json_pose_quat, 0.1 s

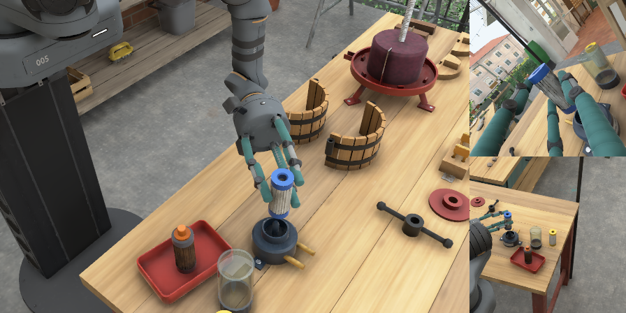R 618 84 911, 76 -65 -7, -65 -76 -1, 51. Base. Camera 863 -373 1465, -45 58 -68, 79 61 0
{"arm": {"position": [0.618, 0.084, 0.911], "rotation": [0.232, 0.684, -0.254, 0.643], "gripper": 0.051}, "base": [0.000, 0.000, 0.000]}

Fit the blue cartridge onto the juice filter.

{"arm": {"position": [0.616, 0.081, 0.900], "rotation": [0.236, 0.667, -0.240, 0.665], "gripper": 0.046}}
